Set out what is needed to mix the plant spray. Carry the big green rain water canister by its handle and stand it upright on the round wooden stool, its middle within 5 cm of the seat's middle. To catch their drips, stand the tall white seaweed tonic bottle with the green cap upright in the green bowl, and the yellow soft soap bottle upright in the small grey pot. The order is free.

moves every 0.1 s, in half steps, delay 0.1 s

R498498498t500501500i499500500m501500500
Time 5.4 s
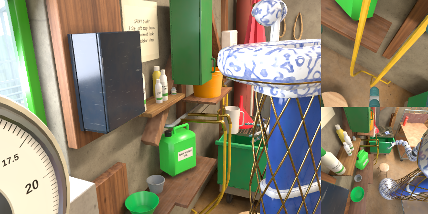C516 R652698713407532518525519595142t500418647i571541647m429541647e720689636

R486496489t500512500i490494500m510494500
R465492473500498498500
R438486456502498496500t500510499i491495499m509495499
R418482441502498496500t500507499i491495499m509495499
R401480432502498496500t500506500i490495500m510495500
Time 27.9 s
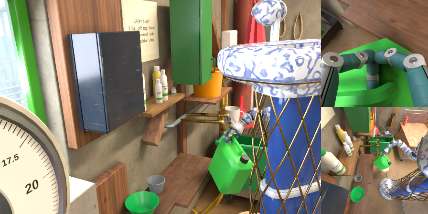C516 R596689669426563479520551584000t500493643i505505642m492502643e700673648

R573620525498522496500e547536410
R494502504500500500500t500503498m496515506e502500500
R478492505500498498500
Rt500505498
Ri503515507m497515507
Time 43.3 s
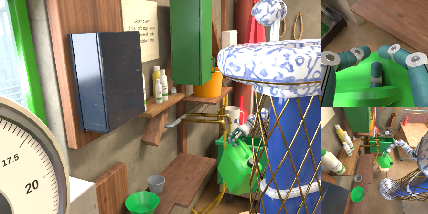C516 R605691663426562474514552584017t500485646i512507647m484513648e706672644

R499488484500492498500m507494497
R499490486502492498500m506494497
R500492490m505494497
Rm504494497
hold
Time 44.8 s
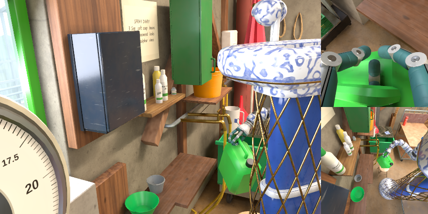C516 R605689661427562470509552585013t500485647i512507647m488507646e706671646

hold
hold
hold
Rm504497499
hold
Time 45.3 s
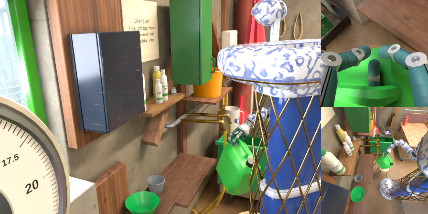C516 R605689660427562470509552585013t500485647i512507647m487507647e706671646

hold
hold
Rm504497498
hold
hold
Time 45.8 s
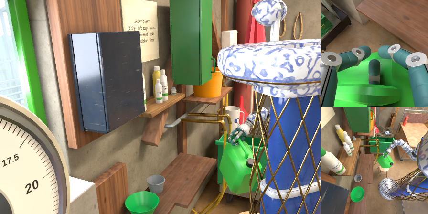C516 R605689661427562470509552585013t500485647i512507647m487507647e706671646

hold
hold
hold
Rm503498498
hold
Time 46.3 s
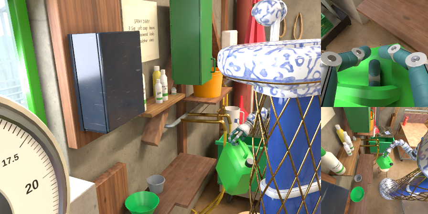C516 R605689660427562470509552585013t500485647i512507647m488507647e706671646

hold
hold
hold
Rm504496498
hold
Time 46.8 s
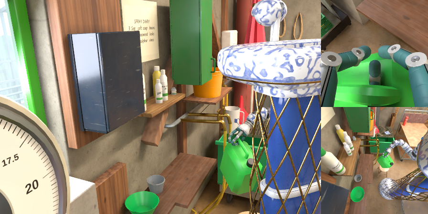C516 R605689661427562470509552585014t500485647i512507647m487508646e706671646

hold
hold
hold
hold
Rm504496499
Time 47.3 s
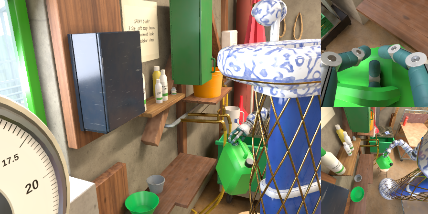C516 R605689660427562470509552585013t500485647i512507647m487508646e706671646

hold
hold
Rm505496498
hold
hold
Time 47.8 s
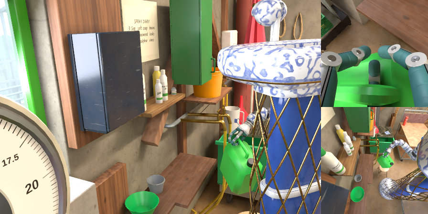C516 R605689661427562470509552585014t500485647i512507647m487507647e706671646

hold
hold
hold
hold
hold
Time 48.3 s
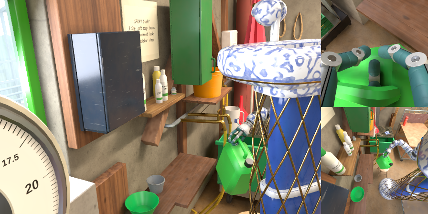C516 R605689660427562470509552585013t500485647i512507647m487507647e706671646

hold
hold
hold
Rm504497498
hold
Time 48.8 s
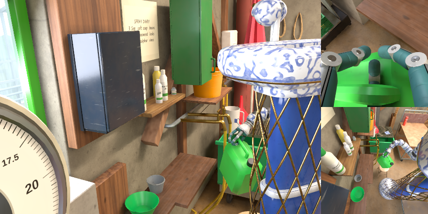C516 R605689661427562470509552585013t500485647i512507647m487507647e706671646

hold
hold
hold
hold
hold
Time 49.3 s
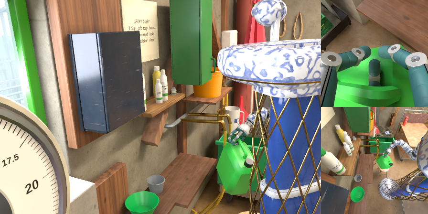C516 R605689660427562470509552585013t500485647i512507647m488507646e706671646

hold
Rm503497499
hold
hold
Rm503497498
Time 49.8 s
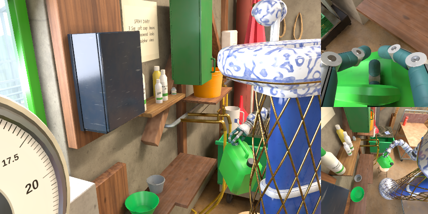C516 R605689660427562470509552585013t500485647i512507647m487507647e706671646

hold
hold
hold
hold
hold
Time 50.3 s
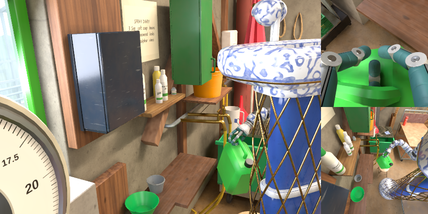C516 R605689660427562470509552585013t500485647i512507647m487507646e706671646

hold
hold
Rm504497499
hold
hold
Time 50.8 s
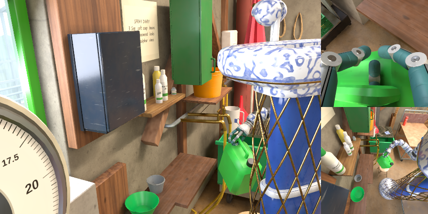C516 R605689660427562470509552585014t500485647i512507647m486508647e706671646

hold
hold
hold
Rm505496498
hold
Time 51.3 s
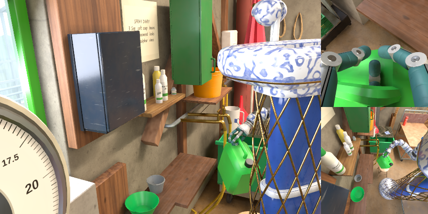C516 R605689660427562470509552585014t500485647i512507647m487508647e706671646

hold
hold
hold
hold
hold
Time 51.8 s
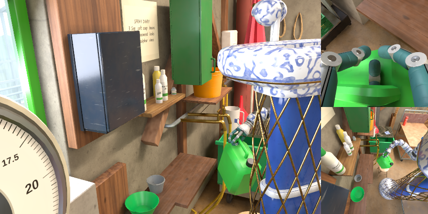C516 R605689660427562470509552585013t500485647i512507647m487508647e706671646

Rm504496498
hold
hold
hold
hold
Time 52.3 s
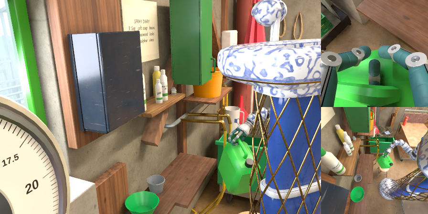C516 R605689660427562470509552585013t500485647i512507647m488507647e706671646

hold
hold
hold
hold
Rm504497498
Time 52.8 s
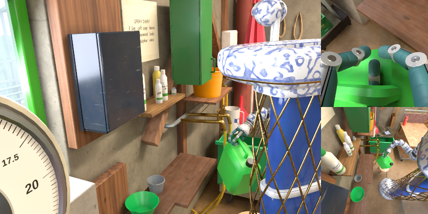C516 R605689660427562470509552585013t500485647i512507647m487507647e706671646

hold
hold
hold
Rm503497498
hold
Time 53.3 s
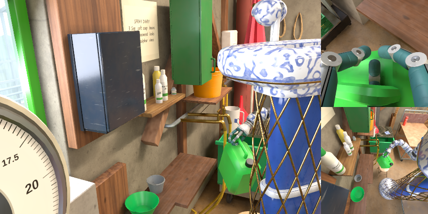C516 R605689660427562470509552585013t500485647i512507647m488507646e706671646

hold
hold
hold
Rm503497499
hold
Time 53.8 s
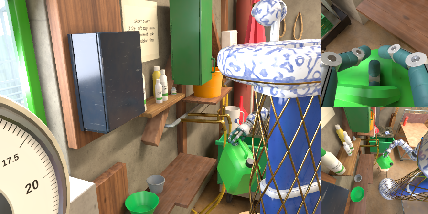C516 R605689660427562470509552585013t500485647i512507647m487507646e706671646

hold
hold
hold
hold
hold
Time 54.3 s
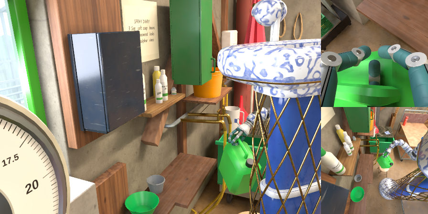C516 R605689660427562470509552585013t500485647i512507647m487508647e706671646

Rm504497499
hold
hold
hold
Rm505496498
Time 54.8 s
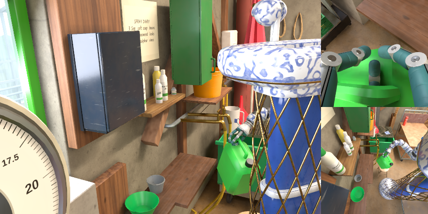C516 R605689660427562470509552585014t500485647i512507647m487508647e706671646

hold
hold
hold
hold
hold
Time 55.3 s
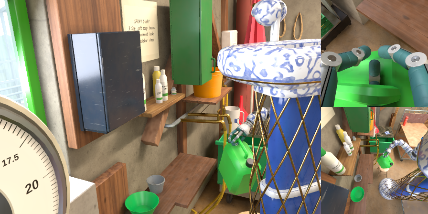C516 R605689660427562470509552585013t500485647i512507647m487508647e706671646

Rm505496498
Rm505496497
hold
hold
hold
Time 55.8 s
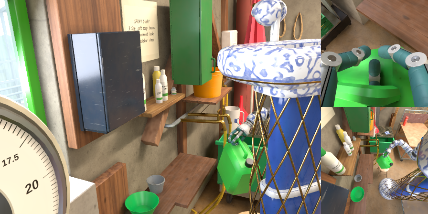C516 R605689660427562470509552585012t500485647i512507647m488507646e706671646

hold
Rm503497499
hold
Rm502498499
hold
